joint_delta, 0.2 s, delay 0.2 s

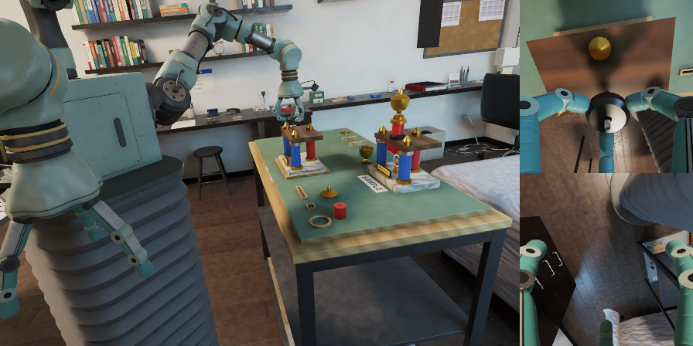R joints 96 38 -74 130 -119 127 139, 354 -147 233, 0 0 -100, 0 100 0, 142, tips 0 -82 147, 71 41 147, -71 41 147. L joints 32 132 -76 91 -69 71 -87, 85 709 206, 0 1 -100, 94 -35 0, 42, tips 0 31 133, 24 -14 133, -25 -14 133. Torso joints 384. Base. Camera 749 -233 463, -63 69 -37, 76 64 -10

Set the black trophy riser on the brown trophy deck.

L515472465513491448535486t500495498i493504497m508504496 B500500500
